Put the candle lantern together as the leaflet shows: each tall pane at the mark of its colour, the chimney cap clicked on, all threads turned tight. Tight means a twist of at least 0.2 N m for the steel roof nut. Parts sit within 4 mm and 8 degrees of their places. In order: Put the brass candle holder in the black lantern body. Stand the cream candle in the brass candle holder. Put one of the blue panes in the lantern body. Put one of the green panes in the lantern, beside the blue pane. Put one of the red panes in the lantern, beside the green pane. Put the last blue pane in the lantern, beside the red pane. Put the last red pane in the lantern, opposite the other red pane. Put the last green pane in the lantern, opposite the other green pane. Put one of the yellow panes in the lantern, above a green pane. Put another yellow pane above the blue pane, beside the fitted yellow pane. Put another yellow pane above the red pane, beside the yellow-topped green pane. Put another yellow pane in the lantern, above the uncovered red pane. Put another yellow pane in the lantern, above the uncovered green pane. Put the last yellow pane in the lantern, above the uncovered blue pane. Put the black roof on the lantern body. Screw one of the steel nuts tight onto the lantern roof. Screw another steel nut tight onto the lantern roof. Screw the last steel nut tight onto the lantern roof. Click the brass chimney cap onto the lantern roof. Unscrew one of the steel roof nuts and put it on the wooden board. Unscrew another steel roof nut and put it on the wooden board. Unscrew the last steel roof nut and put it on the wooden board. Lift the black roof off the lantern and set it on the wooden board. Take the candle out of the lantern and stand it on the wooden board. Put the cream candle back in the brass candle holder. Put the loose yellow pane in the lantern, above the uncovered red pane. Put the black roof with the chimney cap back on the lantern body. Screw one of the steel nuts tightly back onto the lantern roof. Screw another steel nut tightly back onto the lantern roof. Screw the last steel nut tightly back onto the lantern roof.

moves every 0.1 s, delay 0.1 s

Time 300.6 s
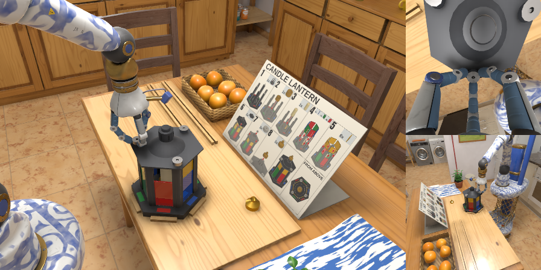C538 R460640426507600500454503411023t500480645i517509645m484509645e411537372

R501494500500477500500m502499499
R501494501499457500500
R501496500498448501500t500501500
R501499500496446501500t500498502i502502502m497503502
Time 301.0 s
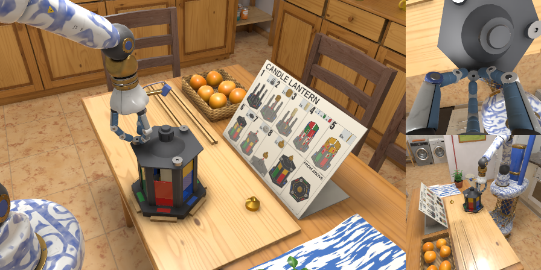C538 R460638426507600502486503401022t500480644i517509645m484508644e412537369

R500500500495447500500t500499501i498500500m501500500
R500500500495447499500t500498502i502502502m497503502
R500500500495446500500t500503499i496498499m503498499
R500500500496447500500t500500501i502501501m497502502
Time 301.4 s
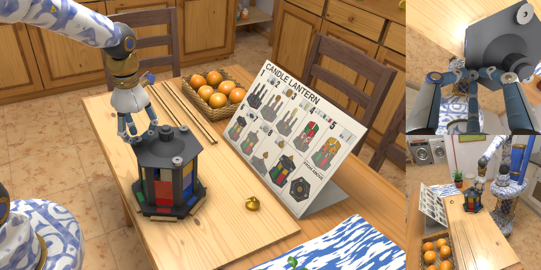C538 R461638426507600500563496422024t500479646i517510645m484509645e413537369

R500500500496447501500
R500500500496447501500t500498501m497502501
R500500501496447501500
R500500500496447501500e499500500
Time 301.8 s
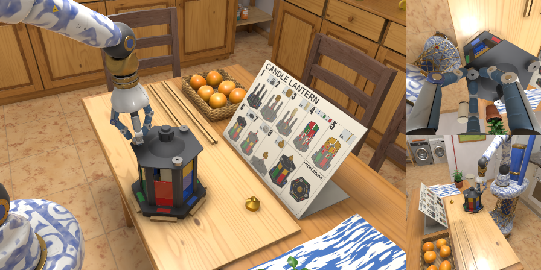C538 R461638426507600500599493493026t500479647i518510646m482511647e414537368

R500500500497446501500
R500500500497446501500
R501499500496447500500
R500500500496447500500
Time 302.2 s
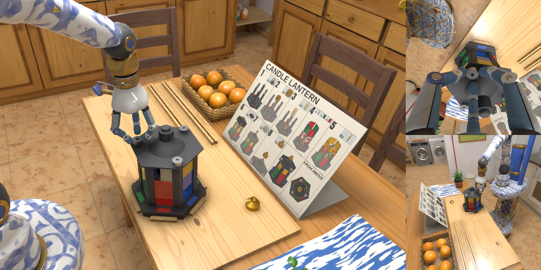C538 R461638426507600500572495569027t500478647i519511646m481511646e415537368

R499500500496446501500
R500500500496447501500
R500500500496447500500
R500500500496447500500
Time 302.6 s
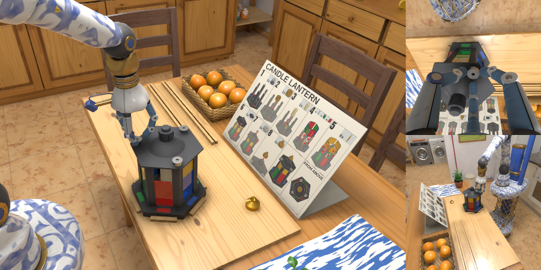C538 R461638426507600500500500600028t500478647i519511646m481511646e416537367

R500499500496447501500
R500499500496446501500
R500500500497446501500
R500500500497447500500
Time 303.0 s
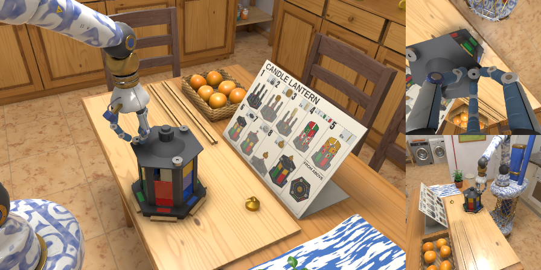C538 R461637426507600500427506568028t500478647i519511646m481511646e417537367

R500500500496447500500
R500500500496447500500
R500500500496447501500
R500500499497450501500
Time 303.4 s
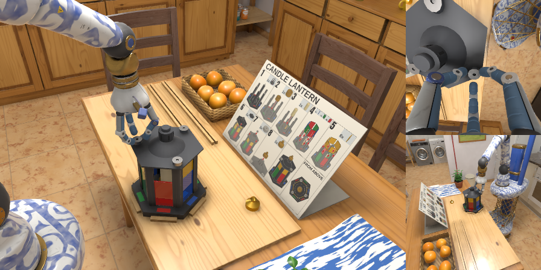C538 R461638426508600500401508493028t500478647i519511646m481511646e417537366

R500500500498469500500
R500499500
R500499500500499500500
hold
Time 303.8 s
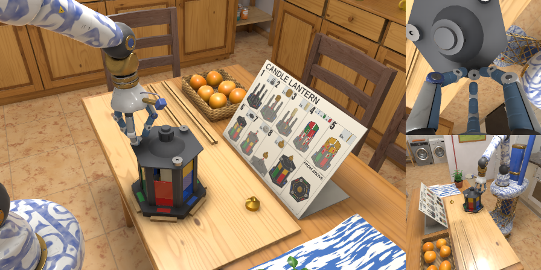C538 R461638426508600500415506447028t500478647i519511646m481511646e418537366

hold
R500504499
R500508499t500503500i498499500m502499500
R501507500t500503499i497498499m503498499
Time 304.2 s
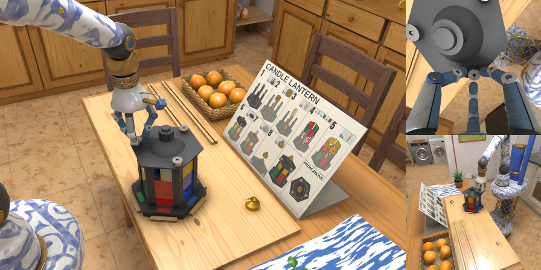C538 R460638426507600500415506447028t500478647i519511646m481511646e418537366

R500504500t500512495i485492493m515491493
Rt500502499i498499499m502499499
R500500500501504500500t500510496i486493493m513492493
R501500500502524500500t500518491i477487485m523487485
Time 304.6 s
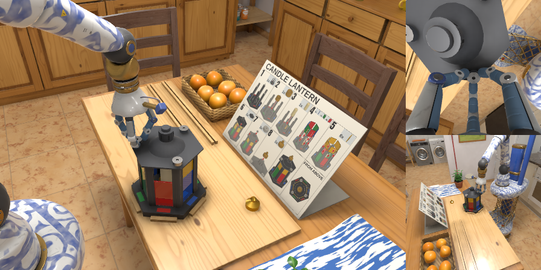C538 R460640426507600500415506447021t500482645i516509646m483509646e419537367

R501500500503545500500t500522488i472484481m528484481
R500500500503555499500t500520489i473485482m526485483
R500500499504557499500t500518489i474486483m524487484
R500500499504557499500t500517490i475487484m523489486e495500503
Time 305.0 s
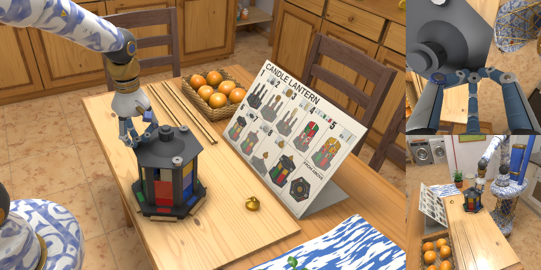C538 R461640426507600500400507502018t500484645i517508645m485507645e418537367

R500500500504557500500t500517491i476488485m522490487
R500500500504557500500t500516492i476488486
R500500500504557499500t500516491m521491487
R500500501504557499500
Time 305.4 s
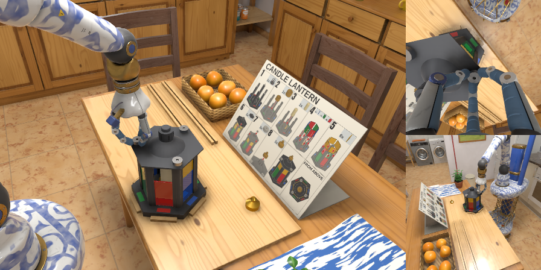C538 R461640425507600500438505578018t500484645i517508645m485508645e417537368

R500500501504557499500
R500500501504557499500
R500500501504556499500
R501500501505557499500t500517491i475489485m522491486
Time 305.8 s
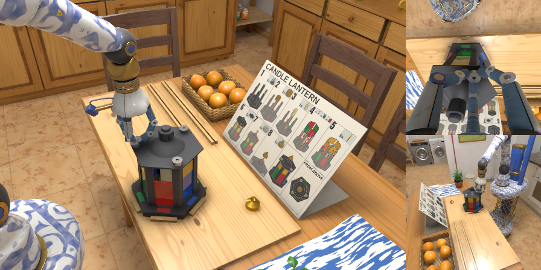C538 R461640425507600499520499598018t500484645i517508645m485508645e416537369

R501500501505557499500
R501500502504557499500
R501500502504557499500
R502500502504557498500
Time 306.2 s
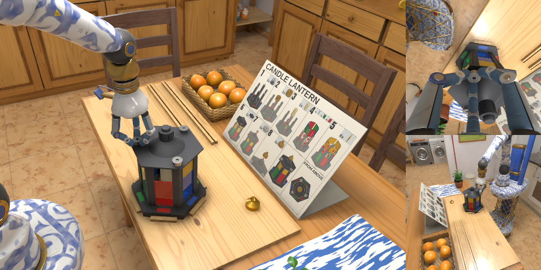C538 R460641425506600500588494547018t500484645i517508645m485508645e414537370

R502500501504557498500
R502500501504557499500
R503500501504557499500
R503500501504557498500i474489484m523491486
